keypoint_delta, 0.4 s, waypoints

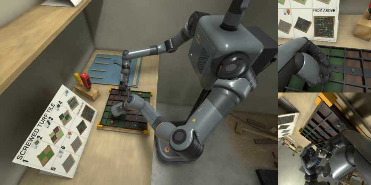R -125 718 677, -3 -36 -93, -4 93 -36, 26, tips 17 26 123, 25 68 124, 6 68 125, -13 40 67. L -141 786 503, -8 88 47, 92 -12 38, 4, tips 17 -32 123, 25 -61 125, 6 -44 75, -13 -40 66. Base. Camera 1726, 0 77 63, 100 0 0

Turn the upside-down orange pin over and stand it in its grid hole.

R500501500499495502499503498t500500500i500500500m500500499r500500500 L499525500505499501497500498t500501501i500500500m500500500r500500500 B500500500
